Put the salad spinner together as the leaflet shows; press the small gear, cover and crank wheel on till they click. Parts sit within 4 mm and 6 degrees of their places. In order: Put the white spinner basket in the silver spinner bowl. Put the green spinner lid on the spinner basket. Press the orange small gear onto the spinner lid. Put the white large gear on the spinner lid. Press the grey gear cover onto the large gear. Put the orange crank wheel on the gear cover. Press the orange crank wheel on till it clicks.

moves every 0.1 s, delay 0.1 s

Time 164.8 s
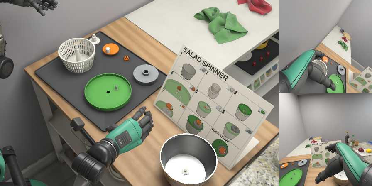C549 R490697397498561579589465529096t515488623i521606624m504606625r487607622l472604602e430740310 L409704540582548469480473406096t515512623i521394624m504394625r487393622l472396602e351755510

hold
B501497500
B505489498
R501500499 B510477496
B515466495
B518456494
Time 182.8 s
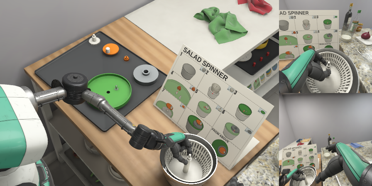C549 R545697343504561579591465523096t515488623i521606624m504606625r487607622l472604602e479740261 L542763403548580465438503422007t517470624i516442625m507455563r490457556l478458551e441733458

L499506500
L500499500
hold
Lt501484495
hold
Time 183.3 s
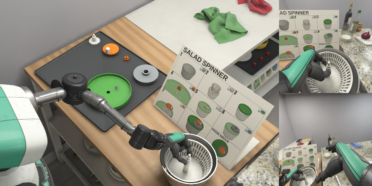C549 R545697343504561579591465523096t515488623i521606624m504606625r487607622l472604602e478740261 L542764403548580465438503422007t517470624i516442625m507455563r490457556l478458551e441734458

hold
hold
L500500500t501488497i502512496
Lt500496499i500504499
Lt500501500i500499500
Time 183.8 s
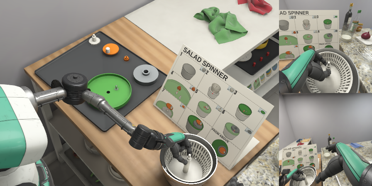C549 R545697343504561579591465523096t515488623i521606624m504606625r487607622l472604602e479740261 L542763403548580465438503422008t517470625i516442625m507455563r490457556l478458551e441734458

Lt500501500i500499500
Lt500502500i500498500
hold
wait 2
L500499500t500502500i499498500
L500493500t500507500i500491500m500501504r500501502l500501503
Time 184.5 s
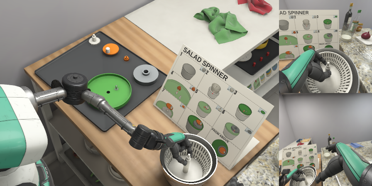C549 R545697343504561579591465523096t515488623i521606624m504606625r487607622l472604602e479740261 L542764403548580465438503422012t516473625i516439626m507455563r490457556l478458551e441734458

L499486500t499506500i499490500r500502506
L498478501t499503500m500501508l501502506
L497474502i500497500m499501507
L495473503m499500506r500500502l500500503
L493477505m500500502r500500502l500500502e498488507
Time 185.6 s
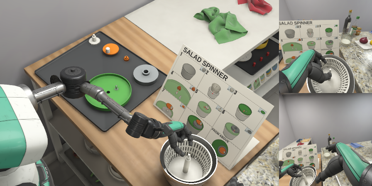C549 R545697343504561579591465523096t515488623i521606624m504606625r487607622l472604602e479740261 L540750405548580465438503422022t515479625i515428626m506457574r490460566l479461559e440728461

Lt500501500i500498500m500499501
Lt499508501i500490501m500499509r500500503l500501501
Lt499519501i501480501m498487533r500499525l501503513
Lt500528499i504473499m497459547r497474551l499491538
Lt500525497i506477497m498446538r497441549l495459546
Lm500457516r497442527l492433526
Li502495499m501474502r501466506l492446504
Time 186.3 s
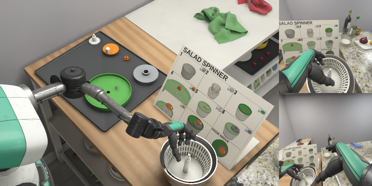C549 R545697343504561579591465523096t515488623i521606624m504606625r487607622l472604602e479740261 L540750405548580465438503422082t515506625i519399625m503420623r487434618l478450600e441728461

Lr501486498l499477495
Lr501491498l500493496
Lm500498500l501497498
Lr500497500
L498500502t500492502i500503501m500503500r500504500l500503502
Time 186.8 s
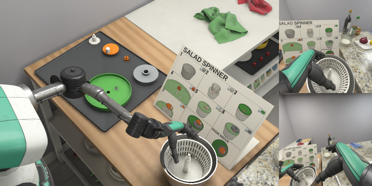C549 R545697343504561579591465523096t515488623i521606624m504606625r487607622l472604602e479740261 L540750405548580465438503422096t515512623i521394624m504394625r488394621l472398604e441728461

L489500512499497501500t500486502i500508502m500509500r500510500l500508504
L479500524498494502500t500484501i500512501m500512500r500512500l500510505
L471500535497492503500t500488500i500512500m500512500r500512500l500510504
L467501539497491504500t500490500i500509500m500512500r500512500l500510502e470499525
L466501541497490504500t500488500i500510500m500512500r500512500l500512501e468497525
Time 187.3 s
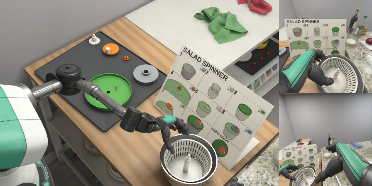C549 R545697343504561579591465523096t515488623i521606624m504606625r487607622l472604602e479740261 L532750413549581467444500417074t515495625i521407626m504406625r488406622l472409608e434729467

L466500541497490503500t500487500i500511500m500512500r500512500l500511500e466497523
L465501540497490504500t500489500i500510500m500512500r500512500l500510499e464498521
L465501540497490504500t500491500i500511500m500512500r500512500l500510500e463496518
L466501541497490504500t500491500i500512500m500512500r500512500l500510500e462495517
L466501541497489503500t500491500i500513500r500507500l500505500e460494515
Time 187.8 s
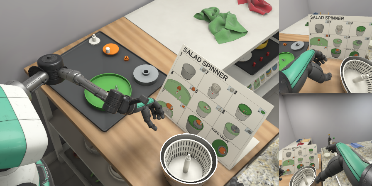C549 R545697343504561579591465523096t515488623i521606624m504606625r487607622l472604602e479740261 L515750434550582471460492409040t515479625i521423626m504426626r488426622l472427609e416728478

L465501541497489504500t500496500i500507500m500506500r500505500l500503500e460493513
L466500541497490504500i500502499m500501499r500503500e458489511
L466501541497490504500t501494498i500504499m500503499l500501500
L466500540498490503500t500498500i500502500m500502500
L466500540497490503500t501495499i500503500m500501500
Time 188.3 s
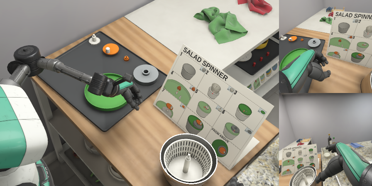C549 R545697343504561579591465523096t515488623i521606624m504606625r487607622l472604602e479740261 L497751456550583476478486404021t515471624i521435625m504435625r488435622l472433609e394723485

L466501540497490503500t501491497i500505498m500502499
L466500541497490504500t500502500i500499500m499500500
L466500541497490504500i500498501m500500501
L466500541497490503500m500499501
L466501541497490503500
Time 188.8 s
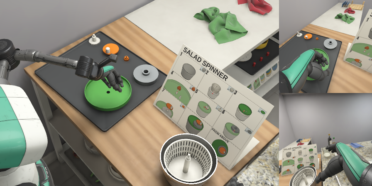C549 R545697343504561579591465523096t515488623i521606624m504606625r487607622l472604602e479740261 L480751477549585481496480402016t515468624i521437625m504437625r488436622l472433609e373716484

L466501541497490504500
L466500540498489504500
L466500540498489503500
L466501540497490503500
L466502541497491503500
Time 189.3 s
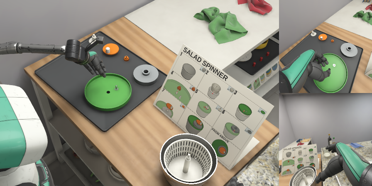C549 R545697343504561579591465523096t515488623i521606624m504606625r487607622l472604602e479740261 L462752498547587485516476404019t515470624i521436626m504436625r488436622l472433609e357708479

L467504541498491503500e484493491
L469510538498490503500e490498494
L474516534497488504500
L486523522497488504500
L497526509497490504500
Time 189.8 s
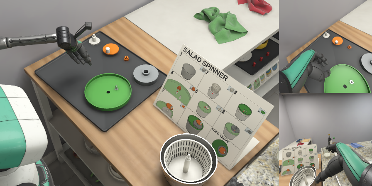C549 R545697343504561579591465523096t515488623i521606624m504606625r487607622l472604602e479740261 L446756519545589489534472410019t515470624i521436626m504436625r488436622l472433609e351705475

L502518502499494502500
hold
hold
L500499499
hold
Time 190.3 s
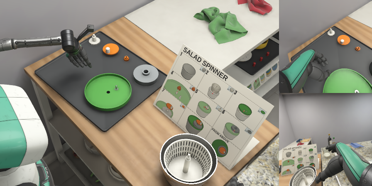C549 R545697343504561579591465523096t515488623i521606624m504606625r487607622l472604602e479740261 L445763521543590491543471415019t515470624i521436626m504436625r488436622l472433609e354706477

hold
hold
L507511497
L513523495
L515529494
L514528495
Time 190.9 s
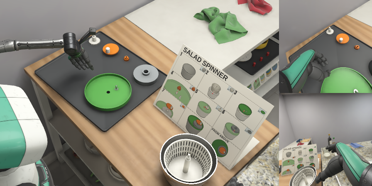C549 R545697343504561579591465523096t515488623i521606624m504606625r487607622l472604602e479740260 L448768520543590491543471414019t515470624i521437626m504436625r488436622l472433609e356708479

L511523497
L507519499
L504515501
L503512500
L501507501
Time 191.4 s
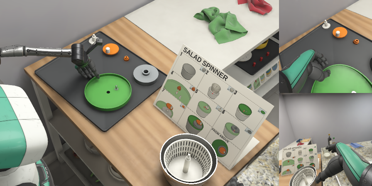C549 R545697343504561579591465523096t515488623i521606624m504606625r487607622l472604602e479740261 L453780519543590490543471415019t515470624i521437626m504436625r488436622l472433609e361712481

hold
hold
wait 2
Lt500496501i500506500m500505500r500504500l500505500
hold
Lt500495500i500507500m500505500r500505500l500506500
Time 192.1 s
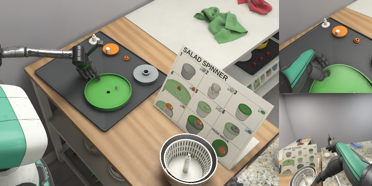C549 R545697343504561579591465523096t515488623i521606624m504606625r487607622l472604602e479740261 L453781519543590491543471415017t515470624i521438626m504437626r488437621l472435609e362713481

Lt500494500i500507500m500506500r500505500l501506500
Lt500494500i500507500m500505500r500505500l501506500
Lt500495500m500506500r500505500l500506500
Lt500494500m500505500r500505500
Lt502483493i499511495m500504497r500508500l500507500
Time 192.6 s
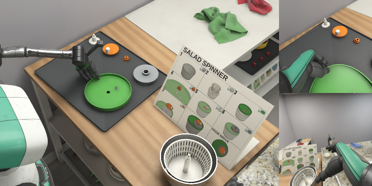C549 R545697343504561579591465523096t515488623i521606624m504606625r487607622l472604602e479740261 L453781519543590491543471415001t515462625i521447626m504446626r488445622l472444609e362713481

Lt504468483i498519491m501507495
Lt506458473i497525487m501511493
Lr501507497
Lt506460475i497525487
Lm501512494r502507496
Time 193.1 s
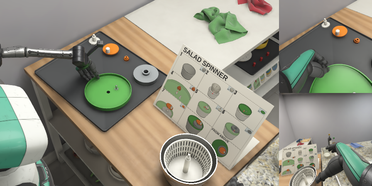C549 R545697343504561579591465523096t515488623i521606624m504606625r487607622l472604602e479740261 L453782519543590491543471414000t515459624i522449626m504447625r487451622l472451609e362713481

hold
hold
L500498499m498511494r500504498
hold
hold
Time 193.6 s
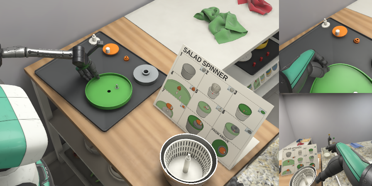C549 R545697343504561579591465523096t515488623i521606624m504606625r487607622l472604602e479740261 L453781519543590491543471414000t516459624i521448626m506447625r488452621l472451609e362713481

hold
L500490500
L501479499i497526486r501505498
L506470493499502500500
L512467486499504500500
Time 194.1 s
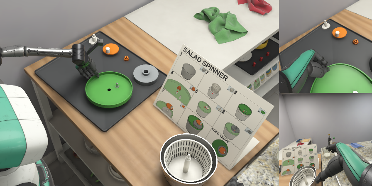C549 R545697343504561579591465523096t515488623i521606624m504606625r487607622l472604602e479740261 L454777519543590491543471414000t515459624i521448626m503448624r487452621l472451609e362712481

L521470476500508500500
L529476467500511500500
L534481461499513500500m502509495r502506497
L535484460499514500500
L535485460499514499500
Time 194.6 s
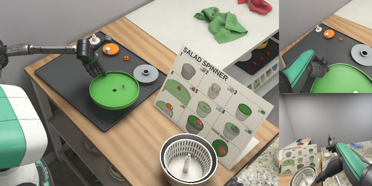C549 R545697343504561579591465523096t515488623i521606624m504606625r487607622l472604602e479740261 L465764506540590485530471409000t516459624i522448626m503448625r487453621l472451609e367714483

L535485460499513499500e530508505
L535485460499513500500e534508504
L536485460500513500500e536507503
L535486460500513499500
L535485460499513499500
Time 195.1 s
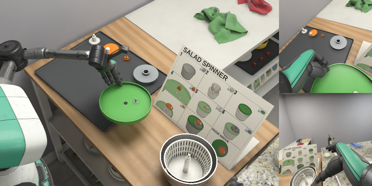C549 R545697343504561579591465523096t515488623i521606624m504606625r487607622l472604602e478740261 L483756484536590476508471405000t516459624i522448626m504448625r488453621l472451609e384719485

L535484460499513500500
L535484460499513500500
L536485460499512499500e542500492
L536486460499512499500e541497490
L536488461500512499500
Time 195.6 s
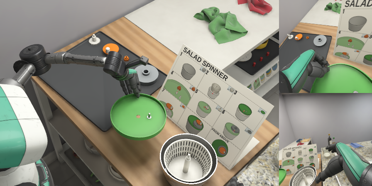C549 R545697343504561579591465523096t515488623i521606624m504606625r487607622l472604602e478740261 L501749463529590468486471405000t516459624i522448626m504448625r488453621l472451609e405721483

L537489462500512500500
L539493463499513500500
L539495465499514499500
L534499472499512499500
L527500479500509499500e522496485
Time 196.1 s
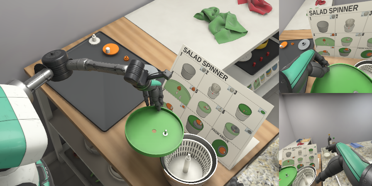C549 R545697343504561579591465523096t515488623i521606624m504606625r487607622l472604602e479740261 L520745443521590462464471411000t516459624i522448626m504448625r488453621l472451609e427720474

L515501489500505499500
hold
Lt504460476
L499499501
L499499500499500500500
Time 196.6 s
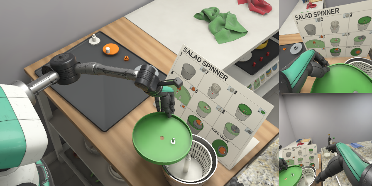C549 R545697343504561579591465523096t515488623i521606624m504606625r487607622l472604602e478740261 L528745438518590461457471415000t516459624i522448626m504448625r488453621l472451609e433719470

hold
hold
hold
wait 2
L515500493
L530500486499500499500
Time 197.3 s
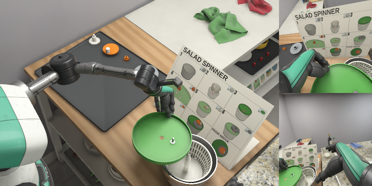C549 R545697343504561579591465523096t515488623i521606624m504606625r487607622l472604602e478740261 L528745438518590460457471415000t516459624i522448626m504448625r488453621l472451609e433720470

L541500480500500499500
L544500479500499498500
L539502480
L531506484500500498500
L518512491
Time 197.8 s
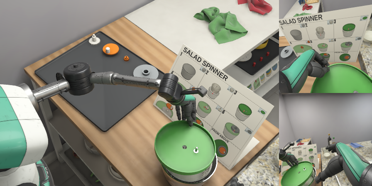C549 R545698343504561579591465523096t515488623i521606624m504606625r487607622l472604602e478740261 L546746429519590460456471415000t516459624i522448626m504448625r488453621l472451609e447717456

L507515497
L500511501
hold
L500499500
hold
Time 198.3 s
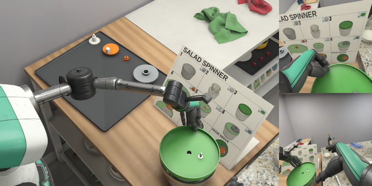C549 R545697343504561579591465523096t515488623i521606624m504606625r487607622l472604602e478740261 L551751427520589460456472415000t516459624i522448626m504448625r488453621l472451609e450719451

hold
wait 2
L499500500
L499502500e499498502
L499504500
L500504501
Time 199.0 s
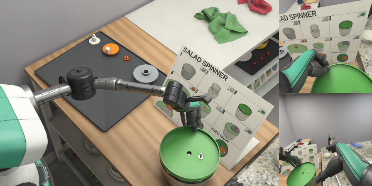C549 R545697343504561579591465523096t515488623i521606624m504606625r487607622l472604602e478740261 L551752426521589460456472415000t516459624i522448626m504448625r488453621l472451609e450719452

L499505500
L499505500
L499505500
L500505500
L500505500
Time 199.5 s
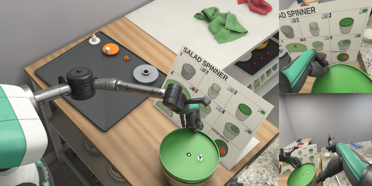C549 R545697343504561579591465523096t515488623i521606624m504606625r487607622l472604602e478740261 L551755426521589460456472415000t516459624i522448626m504448625r488453621l472451609e449720452

L500504500
L499504500
L499505500
L499505500t504461476i497527485m501509495r501507496
L500499500
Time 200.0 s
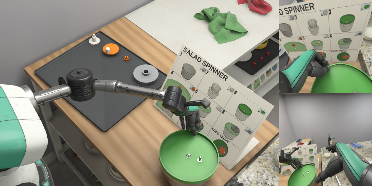C549 R545697343504561579591465523096t515488623i521606624m504606625r487607622l472604602e478740261 L551757426521589460456472415000t516459624i522449626m504448625r488453621l472451609e449721452

L500499500
hold
hold
hold
hold
L499500500500500500500t503464480i498524487m500508496r502506497
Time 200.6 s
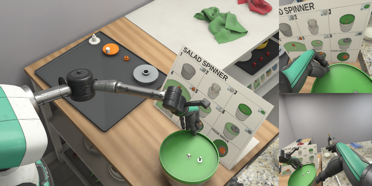C549 R545697343504561579591465523096t515488623i521606624m504606625r487607622l472604602e478740261 L551757426521589460456472415000t515460624i521449626m505448625r487454621l472451609e449721452

Lt501482493i499511495m500503498r501503499
Lt500501500i500499500m500499500r499500500
Li500499500r500499500l500499500
Lt500501500i500499500m500498500r500498499l500498500
Lt500501500i500498500m500497500r500497500l500497500
